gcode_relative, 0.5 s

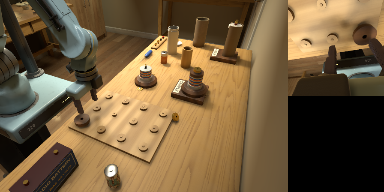R 412 76 74, 1 1 -100, -1 -100 -1, 59. Camera 785 -280 473, -35 69 -63, 90 44 -2

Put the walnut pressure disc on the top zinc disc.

G91 G1 X-6.9 Y-28.3 Z-16.2
